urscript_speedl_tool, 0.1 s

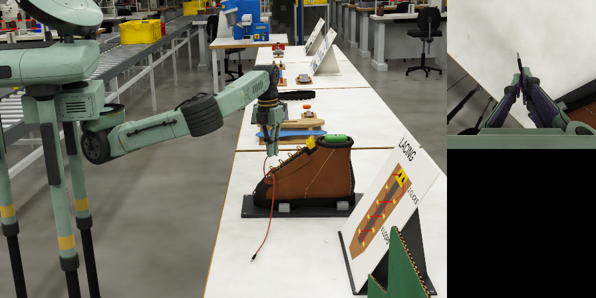R 129 550 1769, 4 100 0, 77 -3 -64, 2. Base. Camera 647, -1 29 96, 100 5 0

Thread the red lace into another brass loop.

speedl(in_tool([-0.109, 0.082, -0.110, -0.13, 0.20, 1.67]), a=5)
rq_move(254)
set_base([0.000, 0.000, 0.00])
